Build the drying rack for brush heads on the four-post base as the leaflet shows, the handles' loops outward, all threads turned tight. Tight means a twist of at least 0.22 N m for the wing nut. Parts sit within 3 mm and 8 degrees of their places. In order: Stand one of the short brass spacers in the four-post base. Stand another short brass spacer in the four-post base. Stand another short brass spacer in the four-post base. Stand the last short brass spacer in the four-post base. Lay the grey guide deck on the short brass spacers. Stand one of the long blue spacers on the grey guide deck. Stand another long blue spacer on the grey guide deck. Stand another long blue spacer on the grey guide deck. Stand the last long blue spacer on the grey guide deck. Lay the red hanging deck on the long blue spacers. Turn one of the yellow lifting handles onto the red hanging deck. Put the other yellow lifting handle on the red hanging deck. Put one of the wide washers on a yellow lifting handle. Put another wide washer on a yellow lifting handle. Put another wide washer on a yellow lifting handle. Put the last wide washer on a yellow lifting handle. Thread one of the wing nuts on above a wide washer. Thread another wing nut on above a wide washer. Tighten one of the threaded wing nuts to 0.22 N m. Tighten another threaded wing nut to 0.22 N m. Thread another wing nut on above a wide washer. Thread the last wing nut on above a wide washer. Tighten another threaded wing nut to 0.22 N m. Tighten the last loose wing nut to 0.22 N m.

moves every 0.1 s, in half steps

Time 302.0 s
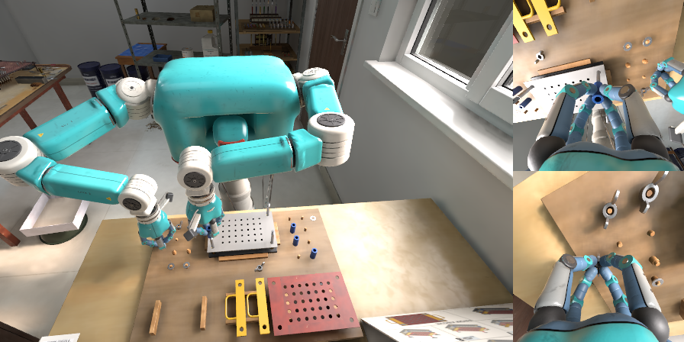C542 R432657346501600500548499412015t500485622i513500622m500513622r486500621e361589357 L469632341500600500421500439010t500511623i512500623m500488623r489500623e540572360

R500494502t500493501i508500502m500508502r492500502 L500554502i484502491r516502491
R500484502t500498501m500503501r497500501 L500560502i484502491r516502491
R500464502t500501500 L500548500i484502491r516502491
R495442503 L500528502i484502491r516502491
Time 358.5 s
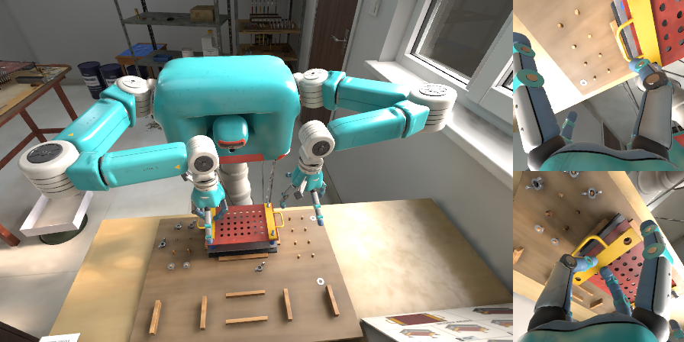C542 R470635352500600494600501509010t500489621i575500622m500512621r425500621e399580340 L535631368498600500407499463108t500560623i597500608m500439624r403500608e604566387

R500510500 L532498517500488498500t500494500m500510500
R500512500 L538500520500488498500t500494500m500511500
R500512502 L542500520500488498500t500495500m500512500
R500512502 L542502520500486500500t500494500m500511499
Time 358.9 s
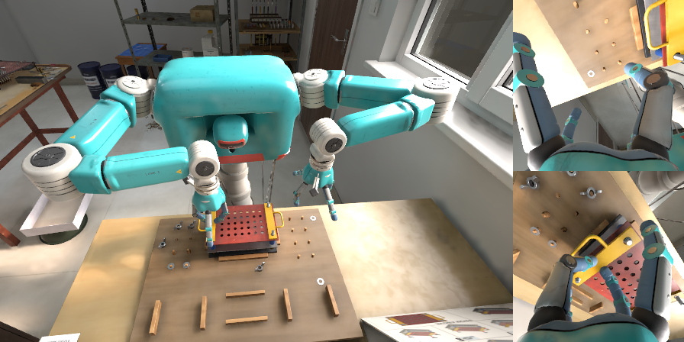C542 R470638352499600494600501509010t500489621i575500622m500512621r425500621e400582341 L543631372499600500411500454088t500553623i597500608m500452623r403500608e610565394

R498508502 L536510517500488500500t500493500m500511496
L526522514500490498500t500492500m500512492
R500500502 L515532508500494498500t500492500m500513489
R502502502 L505540505t500493497m500512491e502516498
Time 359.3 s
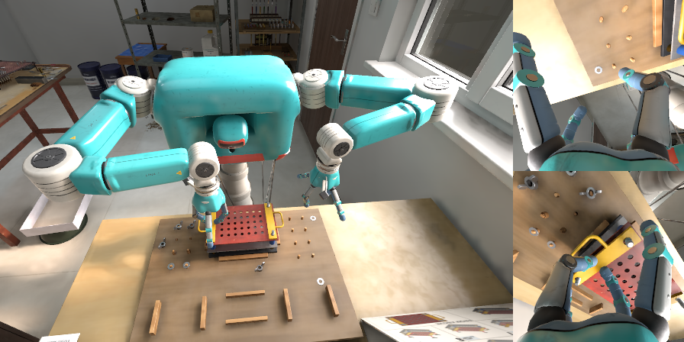C542 R470639352499600494600501509010t500488621i575500622m500512621r425500621e399582341 L548637374500600500414500449064t500544623i597500608m500467614r403500608e614567400

L502544502t500492494m500511495
R502500500 L500542500t500490491m500510498
R500498500 L500540502t500488490m500506499
L500536502t500489494m500505500
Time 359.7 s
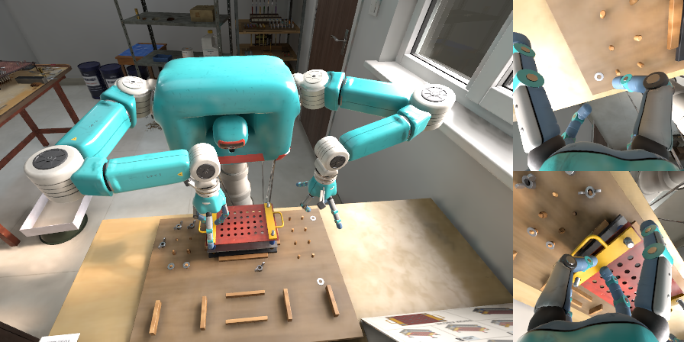C542 R471640352499600494600501509010t500488621i575500622m500512621r425500621e400583341 L548647374500600501414500449041t500531613i597500608m500477611r403500608e614572399

R498500500 L500530502t500492497m500502500
L500524502t500494499
L500516502t500495499
Lt500502501m500501499
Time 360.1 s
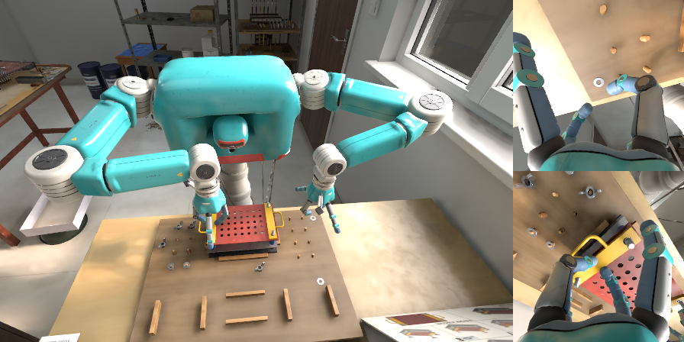C542 R470640352499600494600501509010t500488621i575500622m500512621r425500621e400583341 L548652374500600501414500449032t500523611i597500608m500478611r403500608e613576398

Lt500497500m500501500
hold
hold
Rt500511494i502500499m500484490r498500500 L500522500
